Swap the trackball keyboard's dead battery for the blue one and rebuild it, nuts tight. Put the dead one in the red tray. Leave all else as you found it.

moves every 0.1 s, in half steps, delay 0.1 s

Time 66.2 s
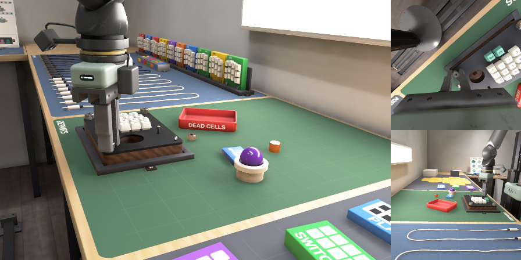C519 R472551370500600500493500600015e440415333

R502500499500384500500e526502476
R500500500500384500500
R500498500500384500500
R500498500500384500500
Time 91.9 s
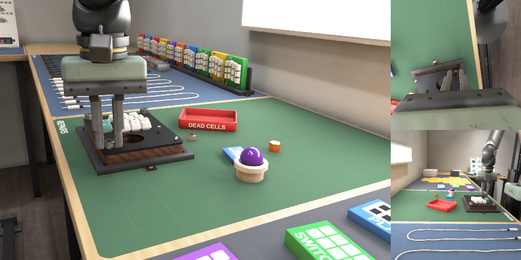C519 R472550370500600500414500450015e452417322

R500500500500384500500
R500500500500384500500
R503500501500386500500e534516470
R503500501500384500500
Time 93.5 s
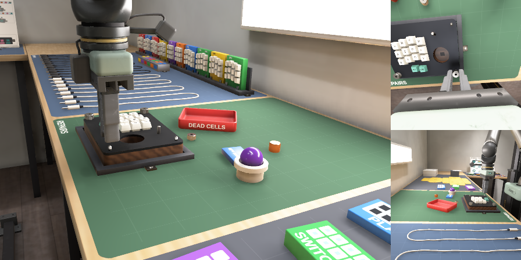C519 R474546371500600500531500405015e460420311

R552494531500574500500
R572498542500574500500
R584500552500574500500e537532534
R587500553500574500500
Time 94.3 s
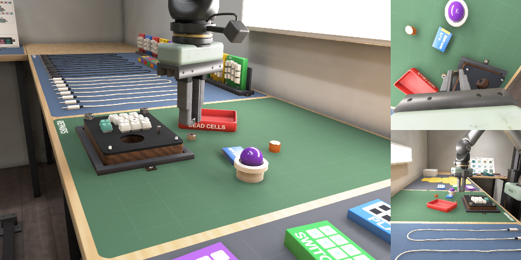C519 R505547390500600500425500434015e471432328

R521542513500574500500
R507546505502574499500
R503534501502574499500e498512526
R500522500500574500500e494506522
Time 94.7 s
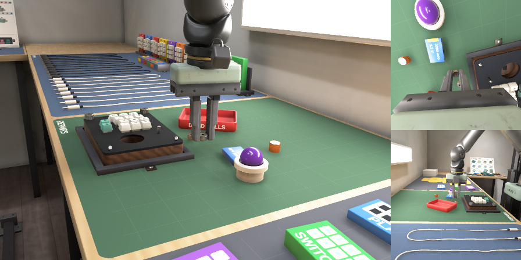C519 R508556392500600500401500486015e472436336

R498512501500574500500
R499506498500570500500
R499502498500544500500
R500500500
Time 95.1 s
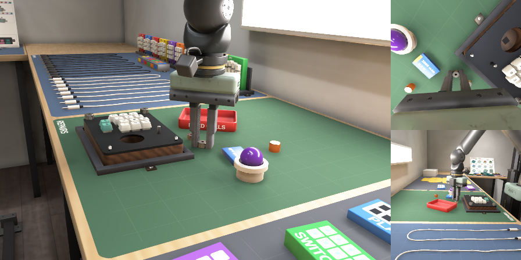C519 R508558392500600500406500533015e469436340

hold
hold
R500500500500500500512
hold
hold
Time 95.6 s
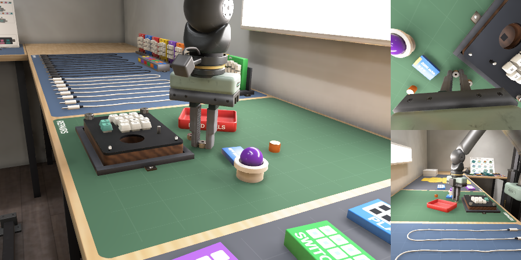C519 R508558392500600500406500534027e469436340

hold
R500498500500506500500
R500486500500536500500
R498470501500568500500
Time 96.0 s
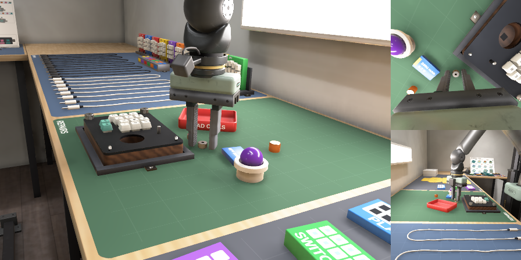C519 R508557392500600500408500539027e467435341

R492454502500580500500
R481450504500582500500
R454462512500584500500e449470510
R427480520500584500500
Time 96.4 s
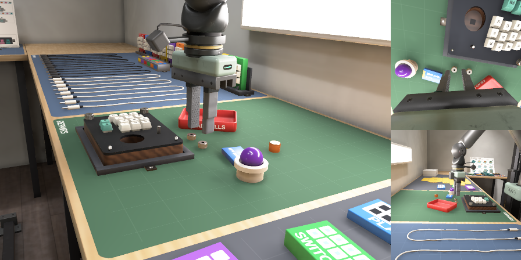C519 R505547393500600500448500585027e457428343

R406492525500582500500
R392498528500584500500
R386500529500584500500
R387500531500584500500
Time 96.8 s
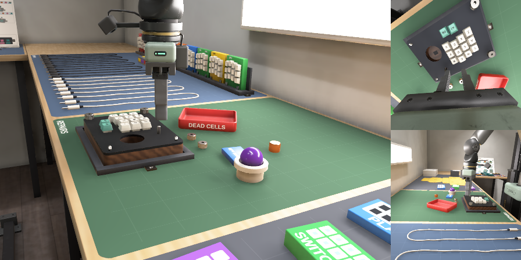C519 R483546399501600500510500600027e440423349

R389500530501584502500
R395500529501584502500
R418502521500584500500e446496514
R444508515500584500500
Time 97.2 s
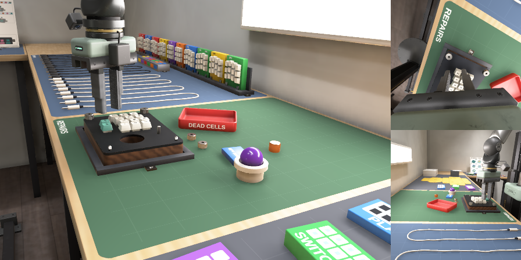C519 R459546405500600500568500573027e425421353

R473514508500584500500
R490520503500584500500
R499520498501584502500
R502514499500576500500
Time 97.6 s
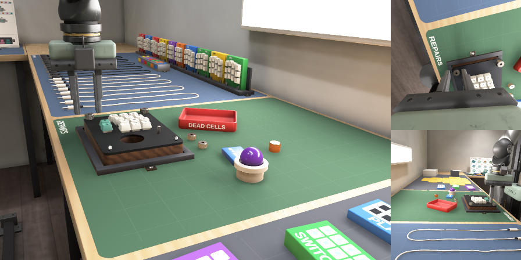C519 R454549407500600500599500517027e419423357

R502508499500546500500
R500504500500516500500
hold
hold
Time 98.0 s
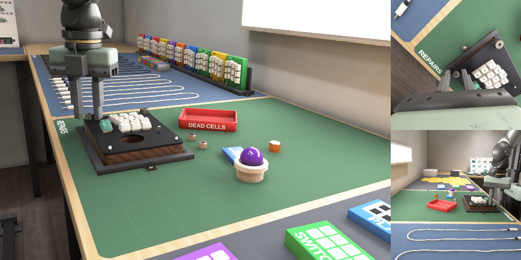C519 R454551406500600500599500487027e417424359

R500498500500448500473
R500498500500400500500e537492484
R503500501500386500500
R501500502500384500500
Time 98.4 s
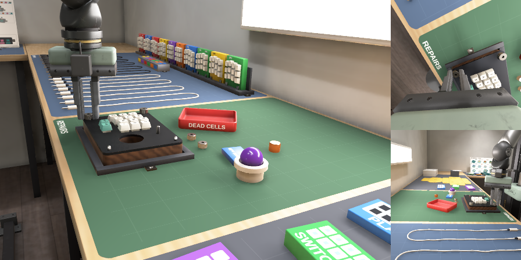C519 R454551406500600500593500536015e423423357

R501500502500384500500
R501500502500384500500
R501500502500382500500
R501500502500384500500e540502482
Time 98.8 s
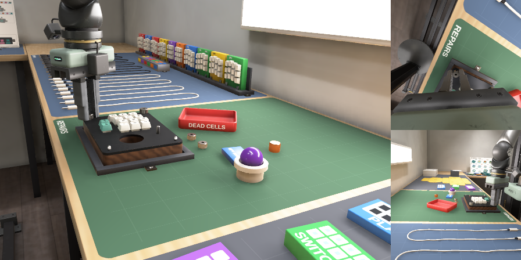C519 R454551406500600500530500595015e430422354

R501500502498384501500
R501500502498384501500
R501500502500384500500
R500500500500384500500
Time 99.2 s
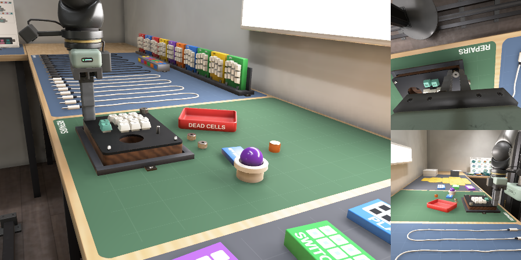C519 R454551406500600500443500582015e438423350

R500500500500384500500
R500500500500384500500e541508484
R500498500500386500500
R501498502500384500500
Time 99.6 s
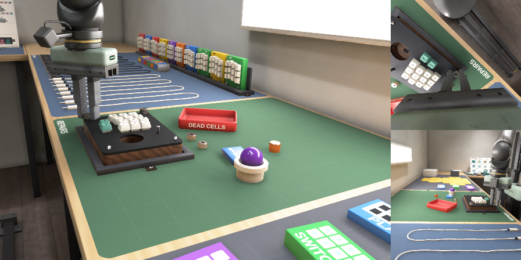C519 R454551406500600500400500507015e446424347

R500500500500384500500
R500498500500386500500
R501498502500384500500e543516483
R501498502500384500500
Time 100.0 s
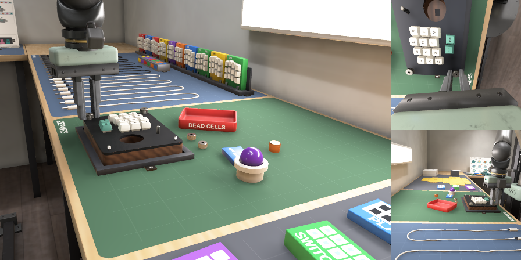C519 R454551406500600500432500427015e455427343

R501498502500384500500
R501500502502384499500e542522481
R501500502502384499500
R501500502500384500500
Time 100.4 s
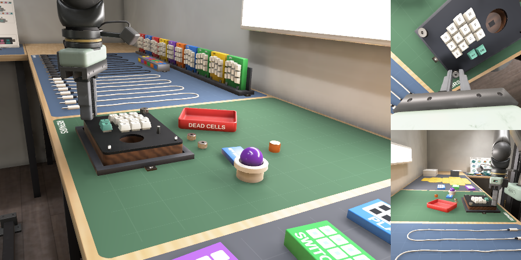C519 R454551406500600500516500401015e464432340

R501498502500386500500e545528482
R501498502500394500500
R501500502500434500500
R501500502500478500500
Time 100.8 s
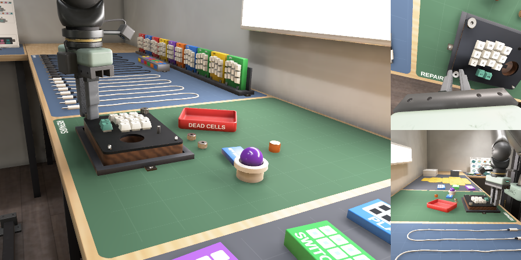C519 R454551406500600500582500443015e472437336

hold
hold
R500500500500500500500
hold
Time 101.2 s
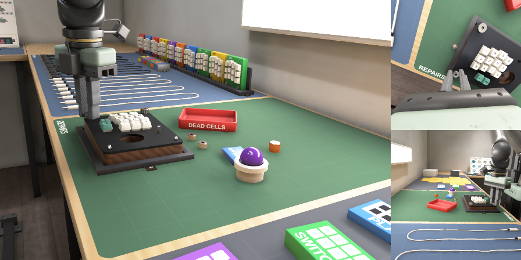C519 R454551406500600500585500448015e473437336

hold
hold
R500500500500550500510
R500500500500600500509
R500500500500614500500
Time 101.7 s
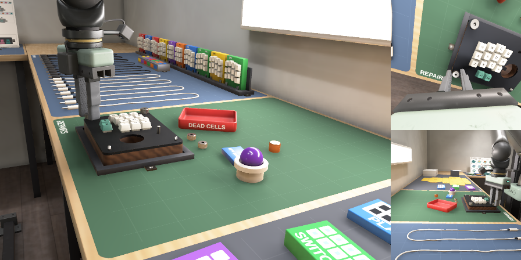C519 R454551406500600500560500420024e468434338

R500500500500614500500e460476515
R500500500500614500500
R500500500500614500500
R497500499500614500500
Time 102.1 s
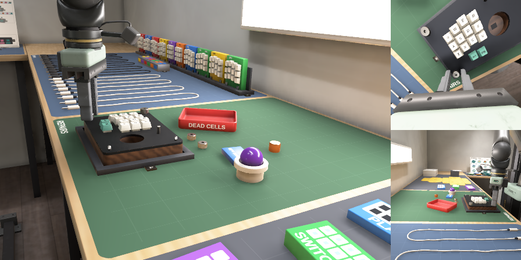C519 R454551406500600500476500403024e459429342

R499500498500614500500
R500500500500614500500e467486514
R500500500500614500500
R500500500500614500500
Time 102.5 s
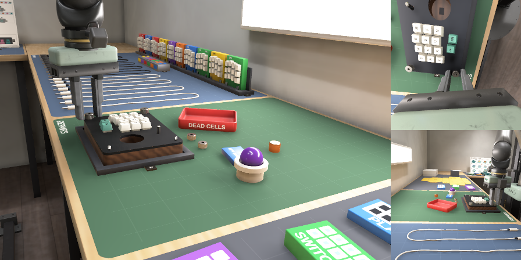C519 R454551406500600500410500457024e450425345

R500500500501614502500
R500500500501612502500
R499500498500612500500
R500500500500614500500
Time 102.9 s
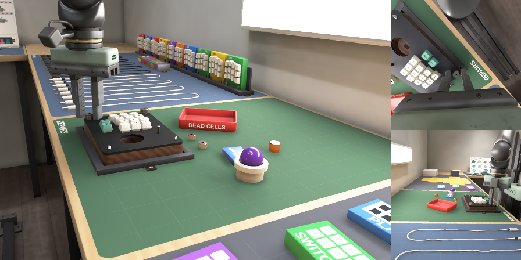C519 R454551406500600500409500542024e441423349

R500500500500614500500e473496513
R500500500500614500500
R500500500500612500500
R500500500500612500500
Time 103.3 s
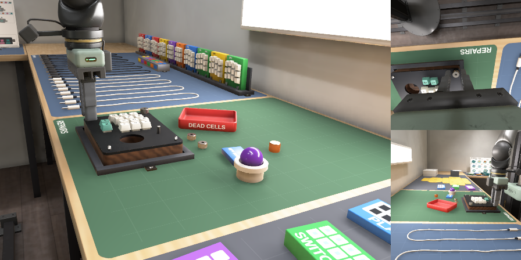C519 R454551406500600500475500597024e434422352

R500500500500614500500
R499500498500614500500
R500500500500614500500e472502511
R500500500500614500500
